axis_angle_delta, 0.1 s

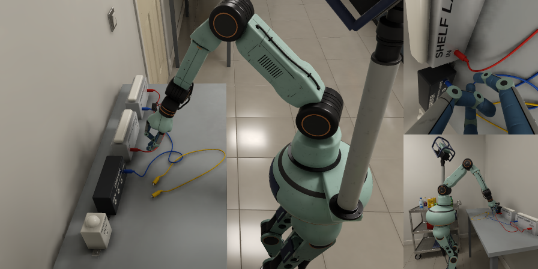R 559 -118 75, 51 21 -84, -86 12 -49, 21, tips 0 28 102, 12 7 146, -12 7 147. Base. Camera 272 828 982, 6 -74 -67, -100 -5 -4

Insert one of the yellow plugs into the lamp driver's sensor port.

position: -1.7 2.0 0.6; rotation: -0.21 0.11 0.97 16.0; gripper: 2.2; thumb: 0.0 0.0 0.0; index: -0.1 -0.1 0.0; middle: 0.0 0.0 0.0
base: 0.0 0.0 0.0
